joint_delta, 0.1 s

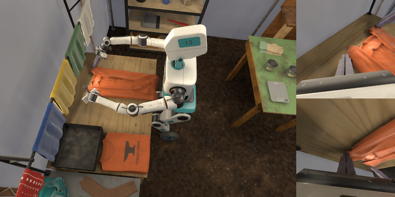R joints 76 19 -63 35 90 -58 -31, 754 -153 842, 45 48 -75, -62 77 12, 2. L joints 79 19 -77 38 -79 53 -28, 751 130 841, 45 -48 -76, -63 -77 12, 2. Torso joints 282. Base. Camera 264 866 2304, -1 -46 -89, -99 -9 6

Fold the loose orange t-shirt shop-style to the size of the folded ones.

R500498515478511507487499 L499497513477512495489499
